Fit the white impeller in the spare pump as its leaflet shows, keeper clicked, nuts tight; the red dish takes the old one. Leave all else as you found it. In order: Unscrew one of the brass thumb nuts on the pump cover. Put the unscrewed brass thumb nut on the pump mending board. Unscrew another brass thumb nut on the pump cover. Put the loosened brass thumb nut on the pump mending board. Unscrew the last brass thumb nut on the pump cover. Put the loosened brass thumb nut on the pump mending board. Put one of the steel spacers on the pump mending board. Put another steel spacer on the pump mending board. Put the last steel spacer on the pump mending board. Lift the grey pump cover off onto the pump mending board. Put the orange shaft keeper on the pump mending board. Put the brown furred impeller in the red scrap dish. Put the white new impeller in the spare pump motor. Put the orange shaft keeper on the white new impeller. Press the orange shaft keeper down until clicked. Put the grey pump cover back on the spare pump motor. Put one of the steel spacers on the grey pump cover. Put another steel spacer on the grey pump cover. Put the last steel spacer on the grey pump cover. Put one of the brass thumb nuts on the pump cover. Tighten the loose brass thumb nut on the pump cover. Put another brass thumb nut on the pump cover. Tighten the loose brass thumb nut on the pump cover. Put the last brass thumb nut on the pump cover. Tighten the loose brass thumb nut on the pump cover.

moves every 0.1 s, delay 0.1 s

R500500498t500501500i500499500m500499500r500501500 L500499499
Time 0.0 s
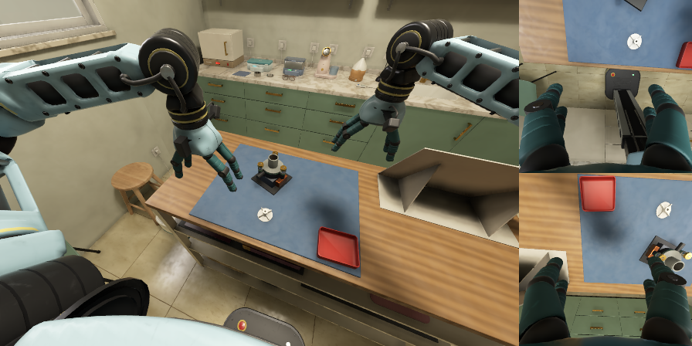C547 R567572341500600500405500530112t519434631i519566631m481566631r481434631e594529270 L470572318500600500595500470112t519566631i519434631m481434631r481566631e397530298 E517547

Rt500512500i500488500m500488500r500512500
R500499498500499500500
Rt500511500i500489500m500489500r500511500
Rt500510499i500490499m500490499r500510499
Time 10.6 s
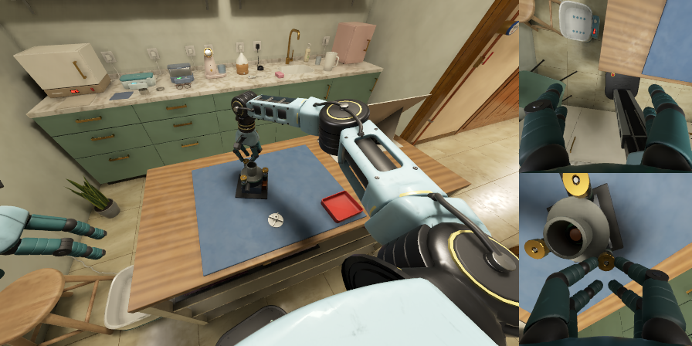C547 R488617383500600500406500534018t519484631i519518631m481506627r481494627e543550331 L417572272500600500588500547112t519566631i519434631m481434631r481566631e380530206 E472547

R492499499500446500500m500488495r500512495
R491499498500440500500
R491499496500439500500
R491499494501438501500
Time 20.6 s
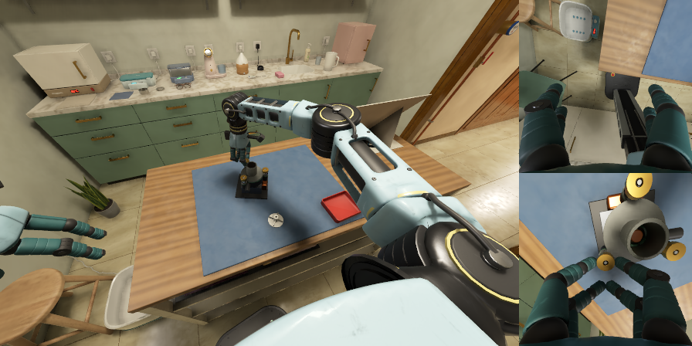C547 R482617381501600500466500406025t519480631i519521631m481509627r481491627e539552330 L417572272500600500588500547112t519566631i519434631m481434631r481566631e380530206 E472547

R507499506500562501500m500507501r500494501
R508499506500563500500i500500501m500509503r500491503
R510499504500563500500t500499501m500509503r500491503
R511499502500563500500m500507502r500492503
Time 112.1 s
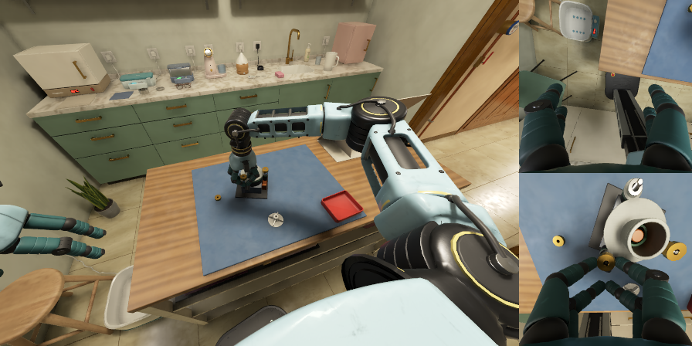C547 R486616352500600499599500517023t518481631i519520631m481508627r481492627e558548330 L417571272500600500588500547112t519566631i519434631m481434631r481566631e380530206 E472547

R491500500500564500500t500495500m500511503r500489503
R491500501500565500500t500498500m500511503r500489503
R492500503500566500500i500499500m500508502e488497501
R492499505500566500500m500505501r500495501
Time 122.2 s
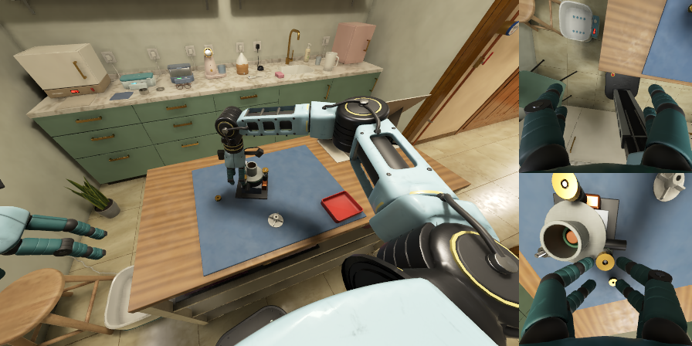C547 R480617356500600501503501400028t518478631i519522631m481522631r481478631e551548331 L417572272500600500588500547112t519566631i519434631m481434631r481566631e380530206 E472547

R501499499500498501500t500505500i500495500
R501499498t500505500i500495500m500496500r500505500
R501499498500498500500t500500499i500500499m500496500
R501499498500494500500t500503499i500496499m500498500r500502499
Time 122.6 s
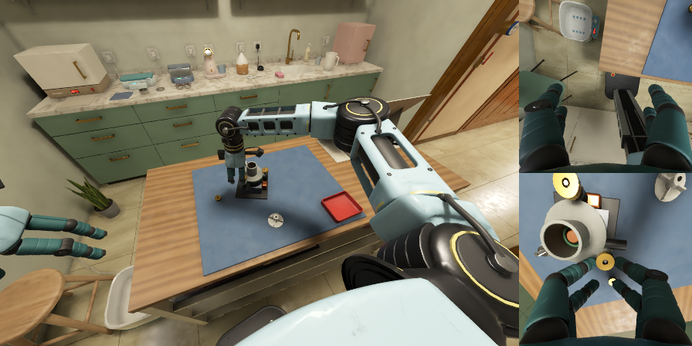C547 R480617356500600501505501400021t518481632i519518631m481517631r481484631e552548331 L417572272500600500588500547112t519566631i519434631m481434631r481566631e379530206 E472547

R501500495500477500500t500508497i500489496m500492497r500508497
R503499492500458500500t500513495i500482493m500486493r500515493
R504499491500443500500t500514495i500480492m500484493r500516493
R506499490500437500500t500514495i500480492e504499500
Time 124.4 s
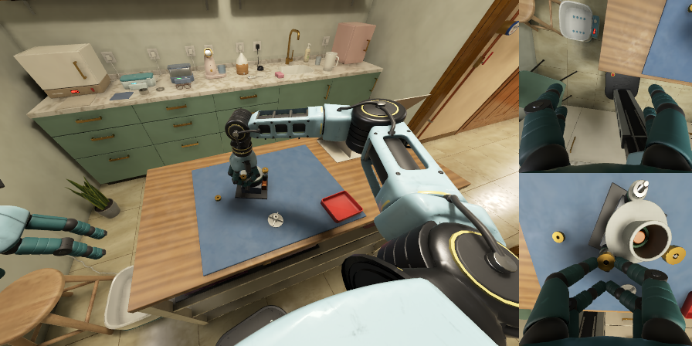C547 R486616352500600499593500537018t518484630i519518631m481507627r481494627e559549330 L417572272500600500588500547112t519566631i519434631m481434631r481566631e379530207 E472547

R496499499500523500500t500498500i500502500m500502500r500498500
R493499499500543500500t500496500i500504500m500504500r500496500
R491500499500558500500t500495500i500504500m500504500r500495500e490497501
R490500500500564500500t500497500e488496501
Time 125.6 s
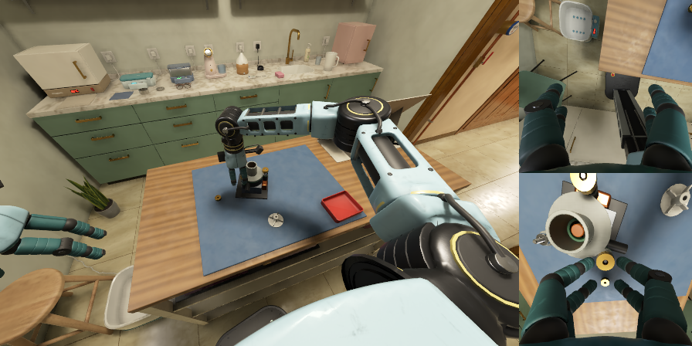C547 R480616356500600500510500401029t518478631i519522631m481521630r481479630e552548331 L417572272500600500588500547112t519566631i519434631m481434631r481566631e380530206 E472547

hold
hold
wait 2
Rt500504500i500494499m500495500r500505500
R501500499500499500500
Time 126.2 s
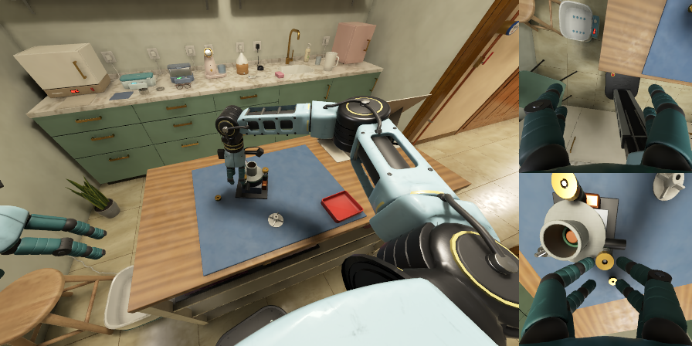C547 R480616356500600500503500400028t518478631i519522631m481522631r481478631e552548331 L417572272500600500588500547112t519566631i519434631m481434631r481566631e380530206 E472547

R501500499500498500500t500504500i500494500
Rt500504500i500498500m500495500r500505500
R501500499500498500500t500502499i500496499m500497499r500503499
R501500498500494500500t500506498i500489496m500490497r500510497
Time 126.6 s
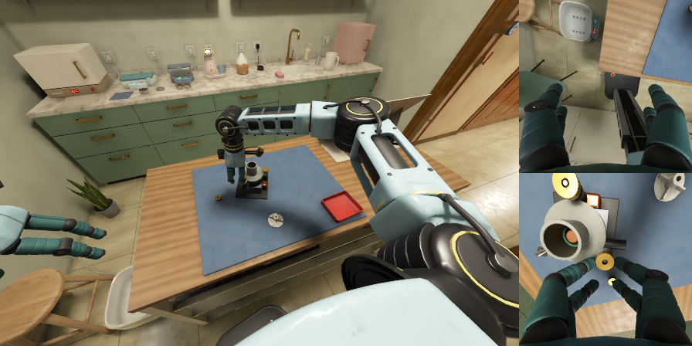C547 R480616356500600500505500400021t518481631i519519631m481517631r481484631e552548331 L417572272500600500588500547112t519566631i519434631m481434631r481566631e380530206 E472547

R502500495500477500500t500511495i500481492m500484493r500515493
R503499493500458500500t500512496i500480492m500484493r500516493e501497500
R504499491500443500500t500513496i500480492m500488495
R506499491501437500500
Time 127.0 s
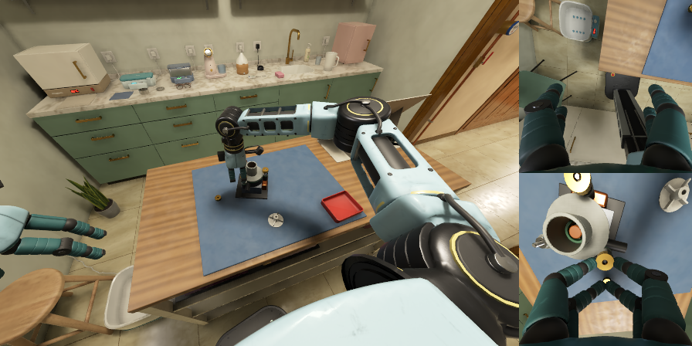C547 R480616355500600500534500406018t518483630i519517631m481506627r481494627e553548331 L417572272500600500588500547112t519566631i519434631m481434631r481566631e380530206 E472547

R508499492501436500500
R509499493501435500500
R510499495500435500500
R510499497500435500500
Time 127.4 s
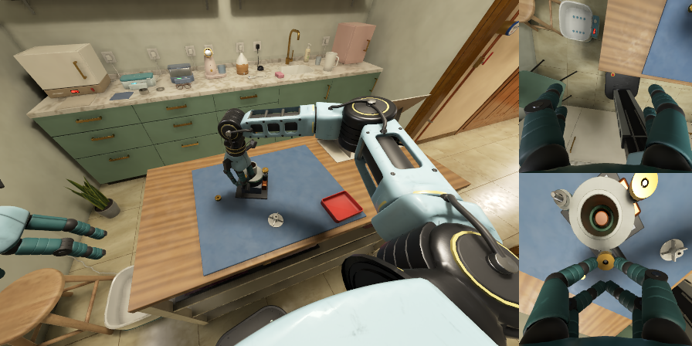C547 R483616352500600500588501453018t518484630i519518631m481506627r481494627e556549331 L417572272500600500588500547112t519566631i519434631m481434631r481566631e379530206 E472547

R510499499500435500500
R510499501500438500500
R507499501500456500500
R503499501500476500500
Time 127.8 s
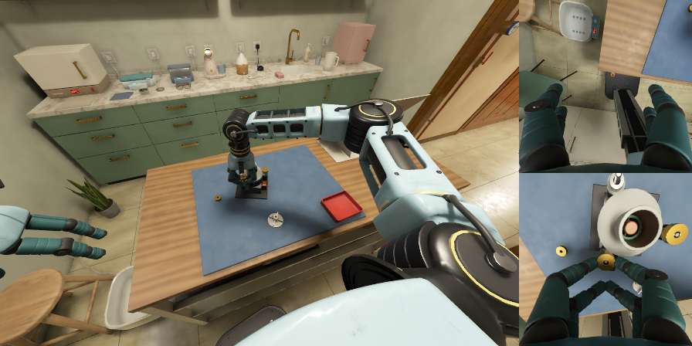C547 R486616352500600500597500524018t518484630i519518631m481506627r481494627e559550330 L416572272500600500588500547112t519566631i519434631m481434631r481566631e379530207 E472547

hold
hold
hold
hold
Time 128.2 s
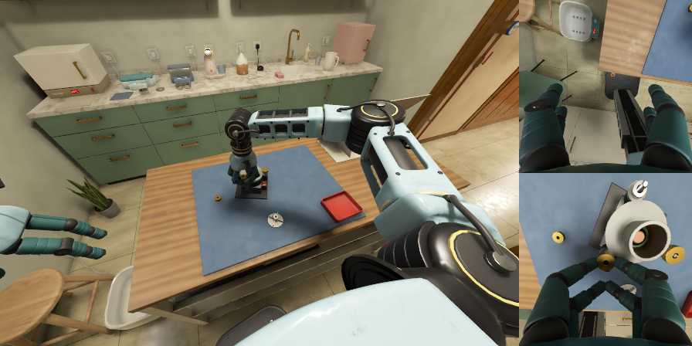C547 R486616352500600499593500537018t518484630i519518631m481506627r481494627e559550330 L416572272500600500588500547112t519566631i519434631m481434631r481566631e379530207 E472547

Rt500505498i500489496m500496498r500504498
R499499500500505500500t500499500i500499500m500499500r500499500e498496500
R496499499500523500500t500498500i500502500m500502500r500498500
R493499499500543500500t500496500i500504500m500504500r500496500
R490500499500558500500t500496500i500504500m500505500r500496500
R490500500500564500500
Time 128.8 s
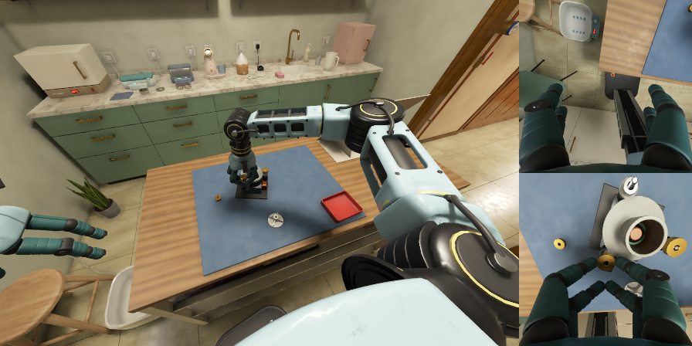C547 R485616352500600499600500509025t518481631i519522632m481508627r481491627e557549330 L417572272500600500588500547112t519566631i519434631m481434631r481566631e379530206 E472547

R491500501501565500500t500499500
R492499503501566500500i500500499m500507502r500493502e488498501
R492499505500566500500t500499501m500509503r500492503e487498501
R493499507500566501500i500499500m500509503r500491503e490496500
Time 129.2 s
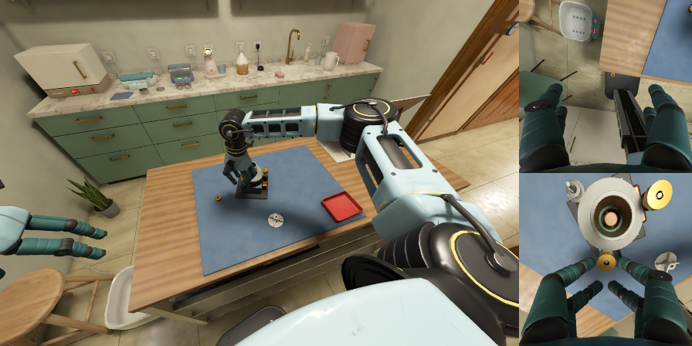C547 R482616353500600500578500438028t518479631i519523631m481513628r481486628e554549331 L417572272500600500588500547112t519566631i519434631m481434631r481566631e379530206 E472547

R495500508500566500500t500499500m500507502
R497499508500562500500r500496501
R499499506500545500500
R500499503m500502500r500498501
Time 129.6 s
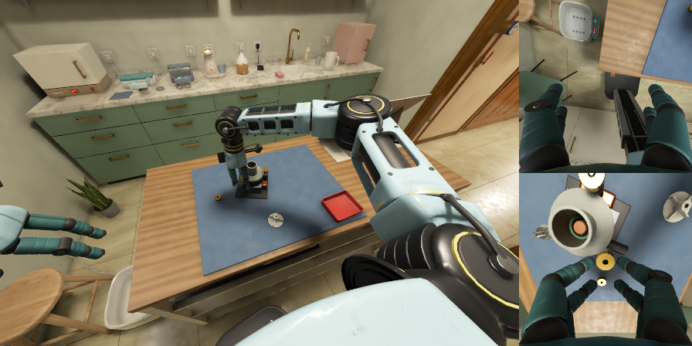C547 R480616356500600500516500401029t518478631i519523631m481521631r481479630e551547331 L417571272500600500588500547112t519566631i519434631m481434631r481566631e380530206 E472547

hold
hold
hold
Rt500504500i500494500m500496500r500505500
R501500499500499500500
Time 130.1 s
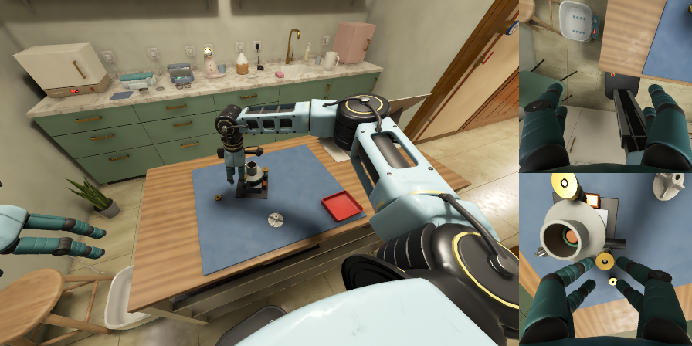C547 R480616356500600500503500400029t518478631i519522631m481523631r481477631e551547331 L417571272500600500588500547112t519566631i519434631m481434631r481566631e380530206 E472547

R501500499500498500500t500504501i500494500r500506500
R501500499500497500500t500500501i500495500m500496501r500505500
Rt500499500i500499500m500496501
R501500498500495500500t500502499i500498499m500498500r500501499
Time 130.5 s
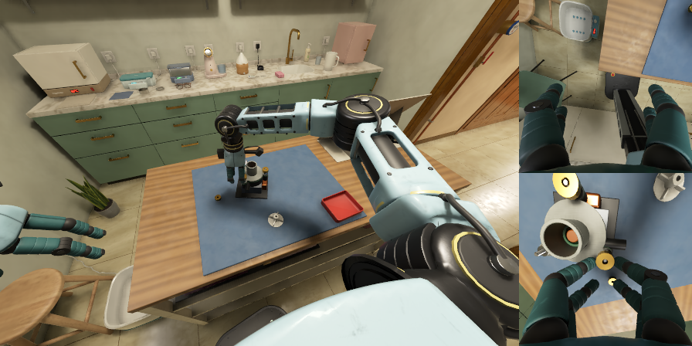C547 R480616356500600500505500400022t518480632i519518632m481518631r481484631e551547331 L417571272500600500588500547112t519566631i519434631m481434631r481566631e380530206 E472547

R502500496500478500500t500508497i500491496m500494497r500507497
R503499493500458500500t500512496i500483493m500488494r500514494
R505499491501443500500t500514495i500478491m500483492r500518492
R507499491501437500500m500487494
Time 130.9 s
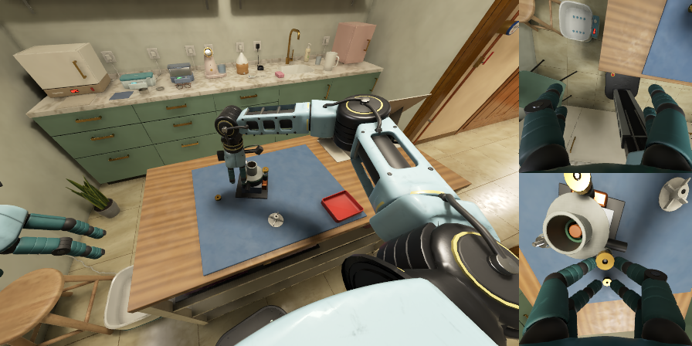C547 R480616355500600500533500406018t518483630i519517631m481510628r481492628e552548331 L417572272500600500588500547112t519566631i519434631m481434631r481566631e380530206 E472547

R509499492500435500500i500478491
R510499494500435500500m500493497r500507497
R511499496500435500500i500479491e510498499
R511499498500434500500
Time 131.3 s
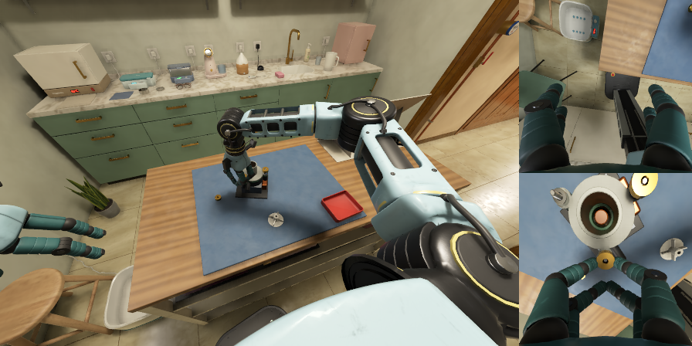C547 R482616352500600500588500453017t518484630i519517631m481507627r481495627e556548331 L417571272500600500588500547112t519566631i519434631m481434631r481566631e380530207 E472547

R511499500500434500500
R510499502500438501500
R507499503500456501500
R503499502500476500500
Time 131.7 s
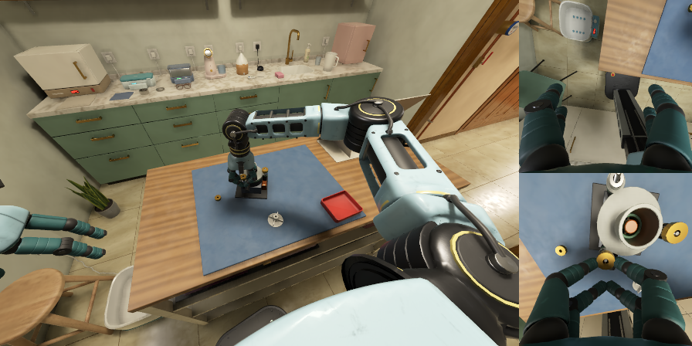C547 R486616352500600500597500524017t518484630i519517631m481507627r481495627e558549331 L416572272500600500588500547112t519566631i519434631m481434631r481566631e379530207 E472547

R500499501500491500500
R499499501
hold
hold
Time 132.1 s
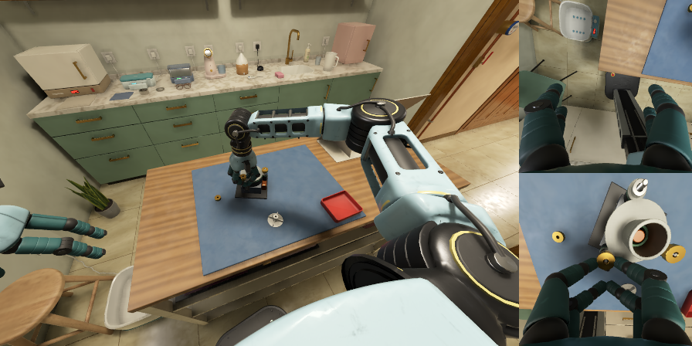C547 R486616352500600499593500537017t518484630i519517631m481507627r481495627e559549331 L416572272500600500588500547112t519566631i519434631m481434631r481566631e379530207 E472547

Rt500506498i500489496m500496498r500504498
R498499501501505500500t500501500i500501500m500499500r500499500
R495499500501523500500t500498500i500502500m500502500r500498500
R492500500500543500500t500495500i500503500m500504500r500496500
R491500500500558501500t500495500i500503500m500505500r500496500
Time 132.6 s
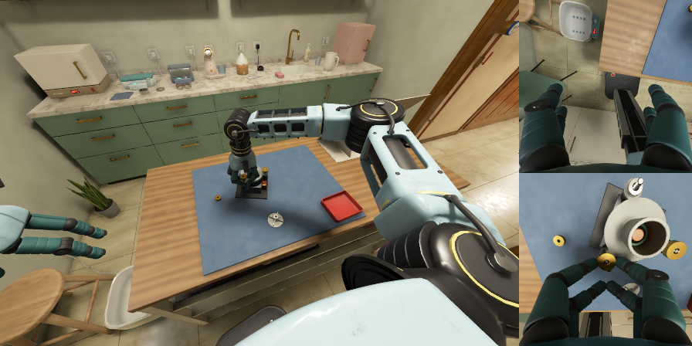C547 R485616352500600500599500517023t518482630i519521632m481509627r481493627e558549331 L417572272500600500588500547112t519566631i519434631m481434631r481566631e379530207 E472547

R490500500500564501500t500497500e489496501
R491499501500565500500t500499500
R492498503500565500500m500504501r500493501
R492499505500566500500i500500499m500505502r500492502
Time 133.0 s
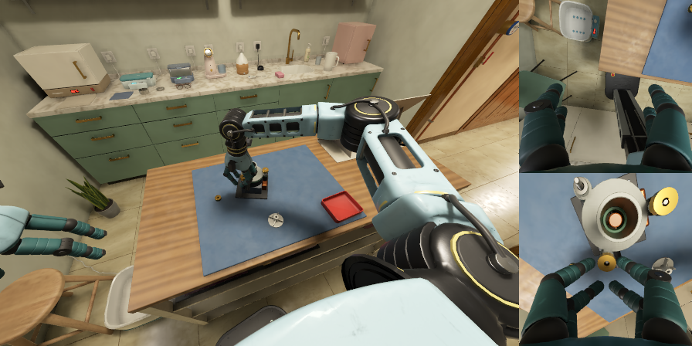C547 R482616353500600500584500446028t518479630i519523632m481513628r481489628e555548331 L417572272500600500588500547112t519566631i519434631m481434631r481566631e379530206 E472547

R493499507500566500500t501499500m500507502r500491502
R495500508500566500500m500507502r500493502
R497499508500562500500m500505502r500495502
R499499506500545500500t500499501m500504502r500496502
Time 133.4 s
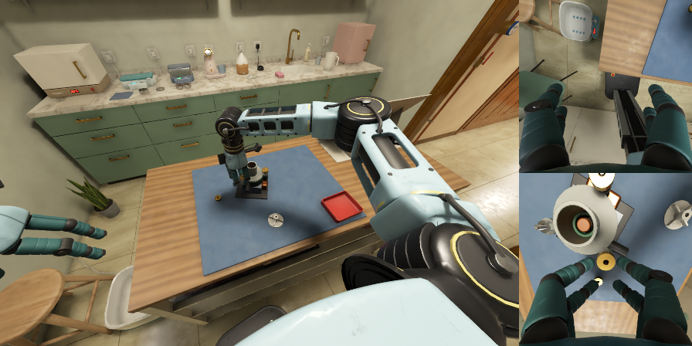C547 R480616355500600500524500403029t519478630i519523631m481520630r481480630e552548331 L417572272500600500588500547112t519566631i519434631m481434631r481566631e380530206 E472547

hold
hold
hold
hold
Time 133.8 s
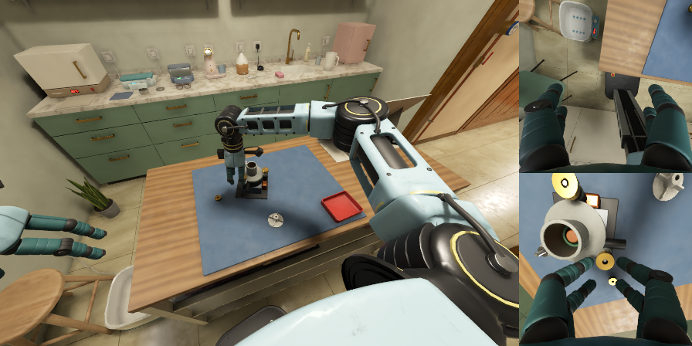C547 R480616356500600500503500400030t518477631i519523631m481523631r481478631e551548331 L417572272500600500588500547112t519566631i519434631m481434631r481566631e380530206 E472547

Rt500506500i500496500m500494500r500505500
R501500499501499500500
R501500499501498500500t500506500i500496500r500505500
Rt500505500i500496500m500495500r500505500
R501499498500498500500t500501499i500496500
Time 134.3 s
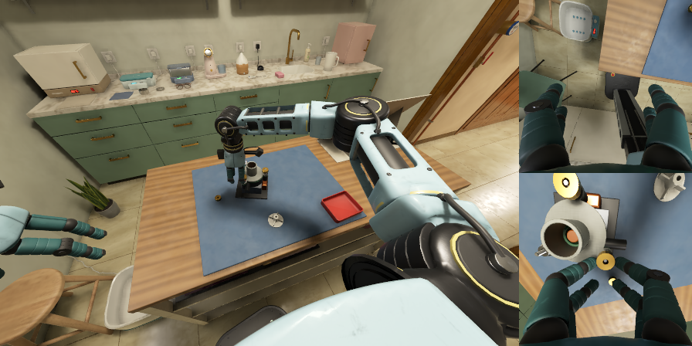C547 R480616356500600501505501400021t518482632i519519631m481517631r481483631e551548331 L417572272500600500588500547112t519566631i519434631m481434631r481566631e380530206 E472547

R501499498500494500500t500504498i500495498m500495498r500505498
R502499495500477500500t500509496i500488495m500489495r500511495
R503499492500458500500t500514494i500482492m500483492r500517492
R505499491500444500500t500514495i500481492m500485493e504499500
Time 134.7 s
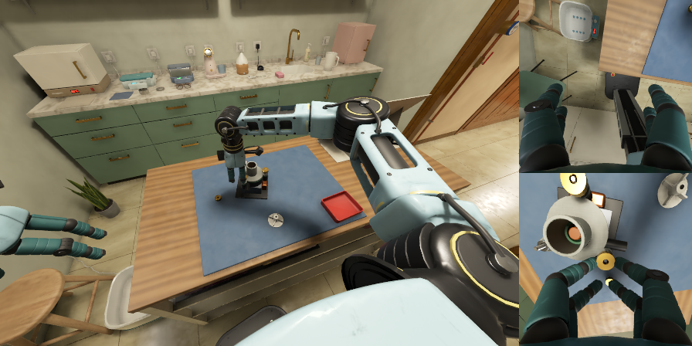C547 R480616355500600501526500403018t518484631i519518630m481507628r481493628e552548331 L417572272500600500588500547112t519566631i519434631m481434631r481566631e380530206 E472547

R506500490500437500500e505500500
R508500492500436500500e509498499
R509499493500435500500
R510499495500435500500
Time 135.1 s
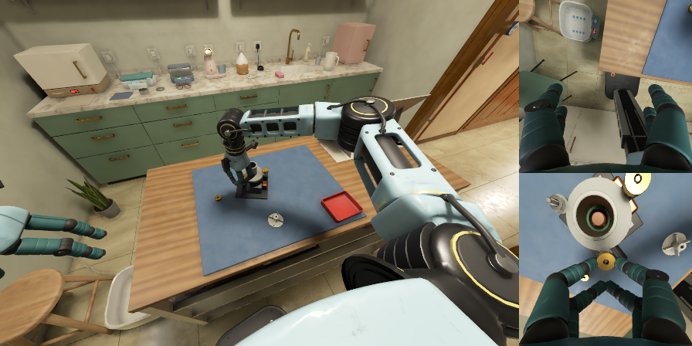C547 R482616353500600500584500445018t518484630i519518630m481506627r481494627e555548331 L417572272500600500588500547112t519566631i519434631m481434631r481566631e380530206 E472547

R511499497500435500500
R511499499500435500500
R510499500500439500500
R507499501500456500500
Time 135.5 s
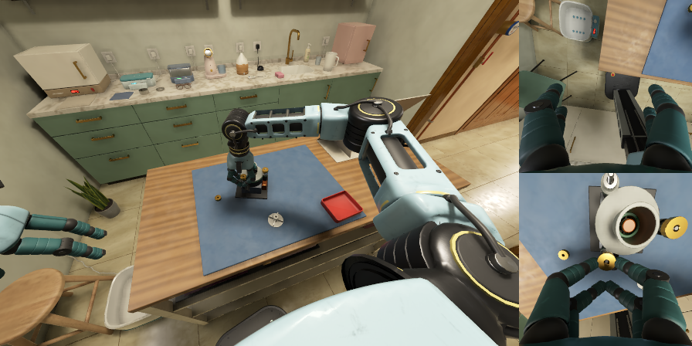C547 R485616352500600500599500517018t518485630i519518631m481506627r481494627e558549331 L417572272500600500588500547112t519566631i519434631m481434631r481566631e379530207 E472547

R504498501500476500500
hold
hold
R500498500
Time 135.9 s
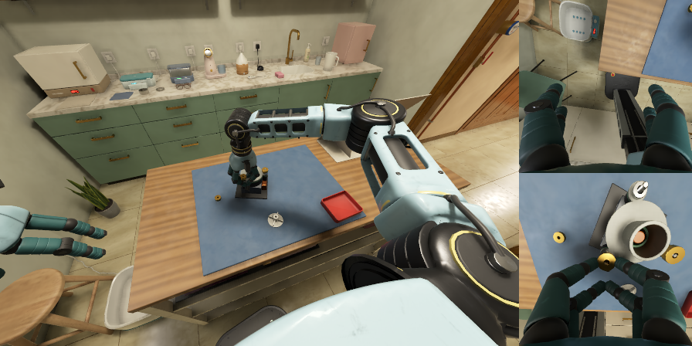C547 R486616352500600499593500537018t518485630i519518631m481506627r481494627e559549330 L417572272500600500588500547112t519566631i519434631m481434631r481566631e379530207 E472547

hold
hold
hold
R500494500
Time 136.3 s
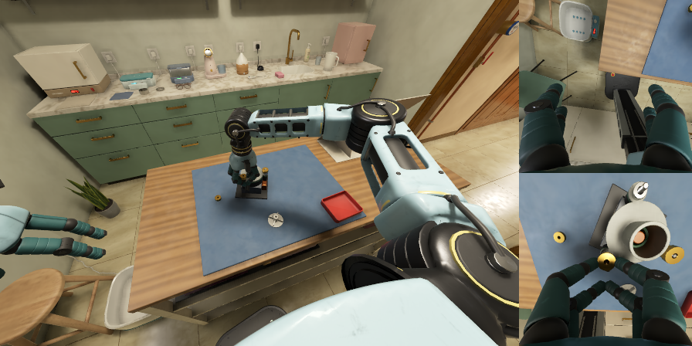C547 R486616352500600499593500537018t518485630i519518631m481506627r481494627e559549330 L417572272500600500588500547112t519566631i519434631m481434631r481566631e379530207 E472547

R500489500
R500486500
R500486499
R501489499
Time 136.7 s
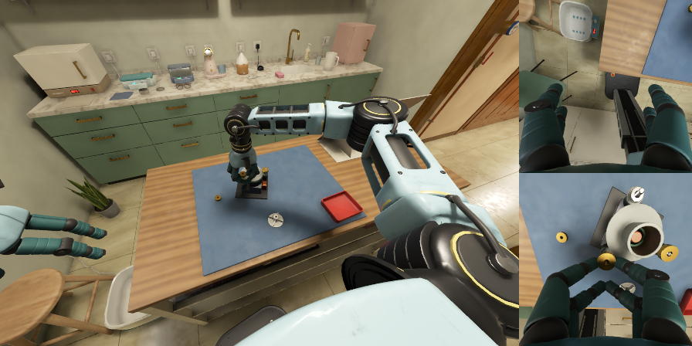C547 R486612352500600500593500537018t518485630i519518631m481506627r481494627e559548330 L417572272500600500588500547112t519566631i519434631m481434631r481566631e380530206 E472547

R501492499
R501495499
hold
Rt500511496i500480492
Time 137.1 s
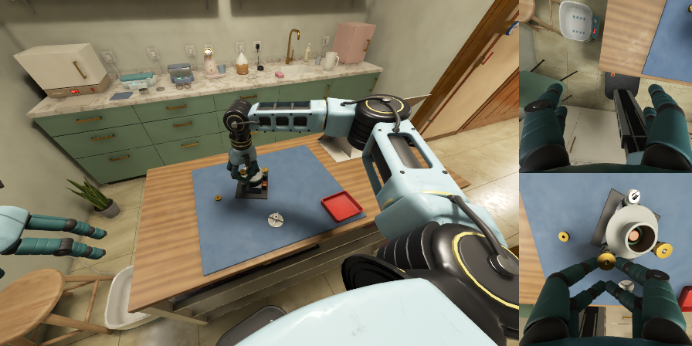C547 R486610352500600500593500537018t518485630i519518631m481506627r481494627e559547330 L417572272500600500588500547112t519566631i519434631m481434631r481566631e379530206 E472547

hold
hold
R497499496
R492499492
R482501484
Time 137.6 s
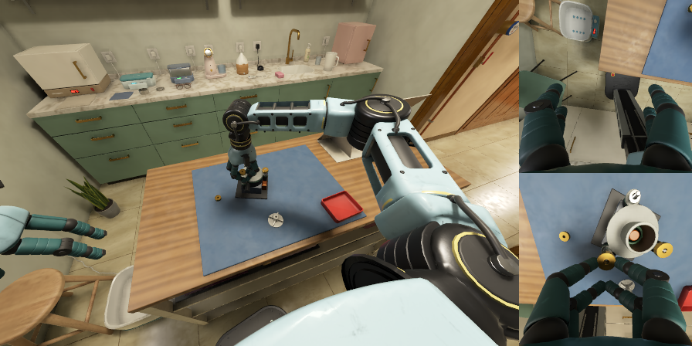C547 R485610351500600500593500537018t518485631i519518631m481506627r481494627e559547330 L417572272500600500588500547112t519566631i519434631m481434631r481566631e379530206 E472547

R473505477
R462511468e466501502
R453518462e456505501
R449527458e450508498
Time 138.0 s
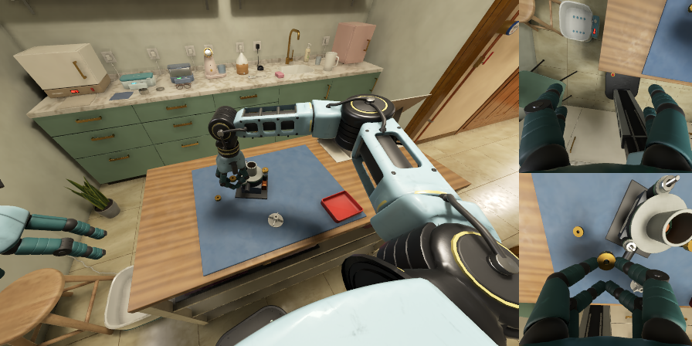C547 R474613343500600500593500537018t518485631i519518631m481506627r481494627e549547331 L417572272500600500588500547112t519566631i519434631m481434631r481566631e379530206 E472547

R449535457e448515495 Le501498500
R456542462
R464545469
R477545479
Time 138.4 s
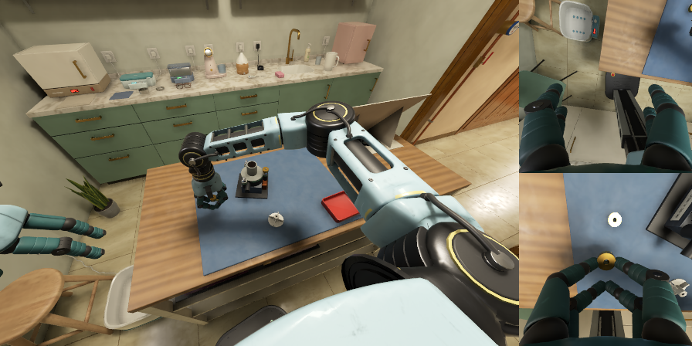C547 R458626330501600499593499537018t518485631i519518631m481506627r481494627e533553329 L417572272500600500588500547112t519566631i519434631m481434631r481566631e380530206 E472547

R487539488
R496530495
R500522498
R501514499
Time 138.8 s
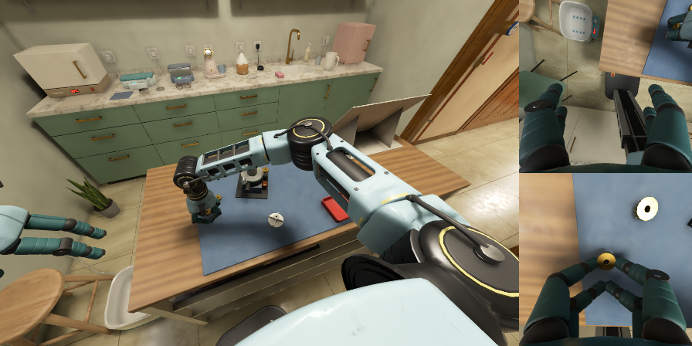C547 R455637327500600499593500537018t518485631i519518631m481506627r481494627e528559327 L417572272500600500588500547112t519566631i519434631m481434631r481566631e380530206 E472547

R501509499
R501505500
hold
hold
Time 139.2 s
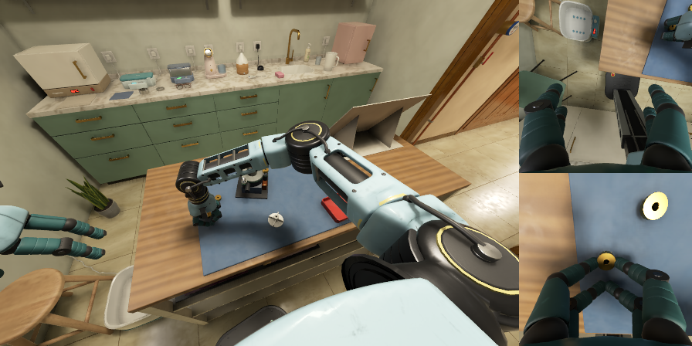C547 R454640327500600500593500537018t518485631i519518631m481506627r481494627e527560327 L417572272500600500588500547112t519566631i519434631m481434631r481566631e380530206 E472547

hold
R502499499
hold
Rt500506498i500489496m500496498r500504498
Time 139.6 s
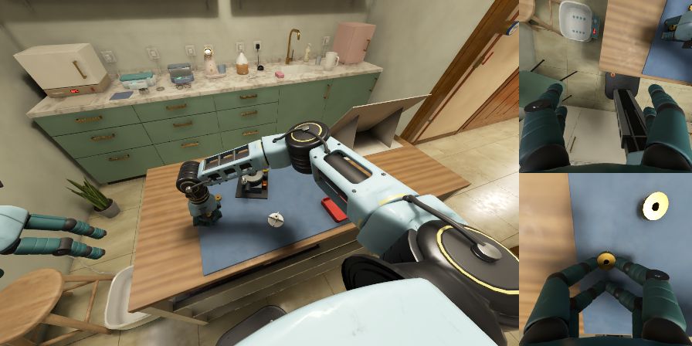C547 R455640327500600500593500537018t518485631i519518631m481506627r481494627e527560327 L417572272500600500588500547112t519566631i519434631m481434631r481566631e380530206 E472547

R501499500500499500500t500499500i500499500m500499500r500499500
Rt500498500i500502500m500502500r500498500
Rt500496500i500504500m500504500r500496500
R501497499t500494500i500507500m500511501r500490501
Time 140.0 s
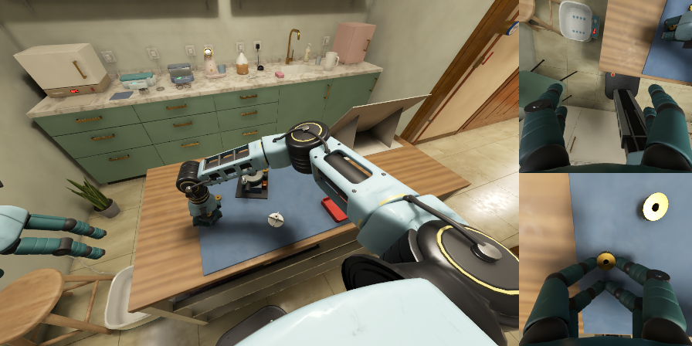C547 R455640327500600500593500538023t518482631i519520631m481508628r481492627e527560327 L417572272500600500588500547112t519566631i519434631m481434631r481566631e380530206 E472547

R501492499t500494500i500507500m500513502r500488502
R503483500500501500500t500496500i500502500m500512503r500489503
R505472502t500499500i500499500m500508502r500492502
R513462507500500500500m500505502r500495502
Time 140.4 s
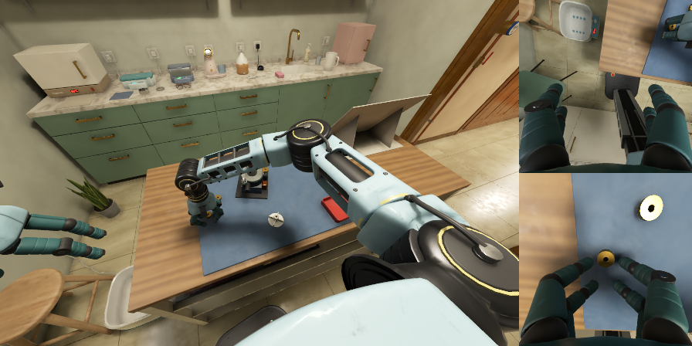C547 R455635327500600500593500537033t518476631i519525631m481520630r481480630e529558328 L417572272500600500588500547112t519566631i519434631m481434631r481566631e380530206 E472547

R523454514500498500500m500503501
R536451523500497500500r500498501
R546452530500495500500
R554457535500494500500m500501500
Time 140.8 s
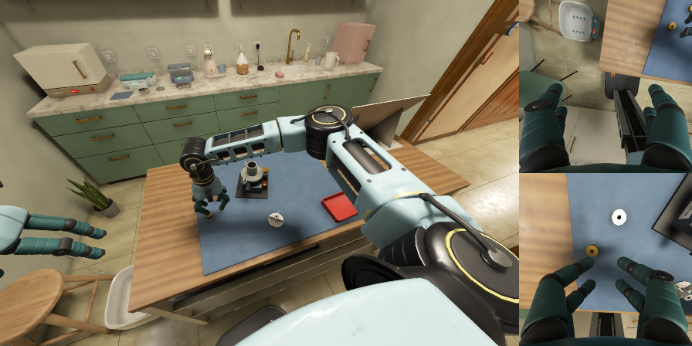C547 R465620334499600500592501540031t518477631i519524631m481523631r481477631e540550331 L417572272500600500588500547112t519566631i519434631m481434631r481566631e380530206 E472547

R558463538500494499500
R561468540500494499500
R563473541500494499500e551490494
R563478541500494499500e549492491
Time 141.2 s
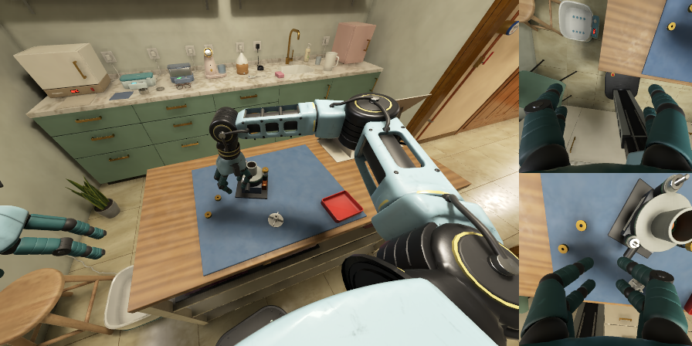C547 R484609347499600500589501546031t518477631i519524631m481523631r481477631e559546330 L417572272500600500588500547112t519566631i519434631m481434631r481566631e380530206 E472547

R561484539500494499500
R554491535500495499500
R546497530500496499500
R534503523
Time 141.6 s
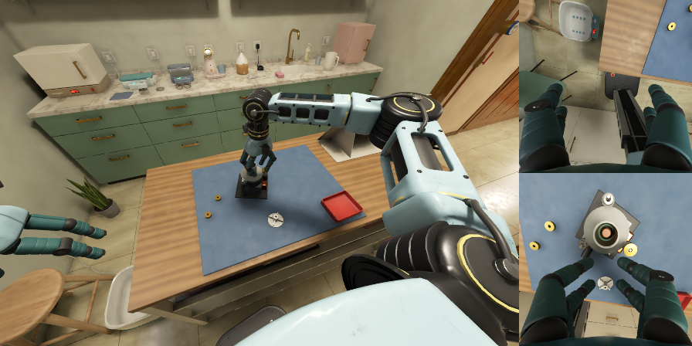C547 R502605359499600500586501551031t518477631i519524631m481523631r481477631e572545327 L417572272500600500588500547112t519566631i519434631m481434631r481566631e379530206 E472547

R522507514
R512508507
R505506501
R502504499
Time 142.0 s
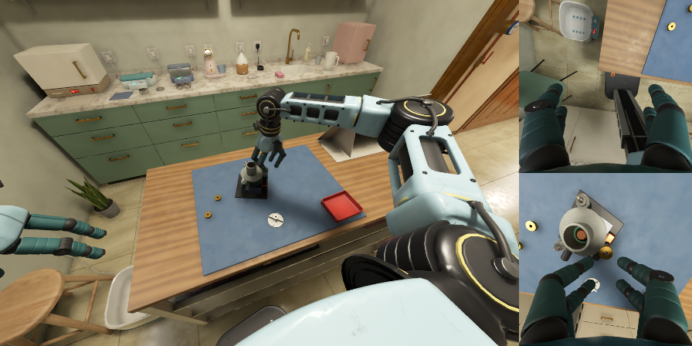C547 R508607363499600500585500552031t518477631i519524631m481523631r481477631e575547326 L417572272500600500588500547112t519566631i519434631m481434631r481566631e380530206 E472547

hold
hold
hold
R500506499
R500512498
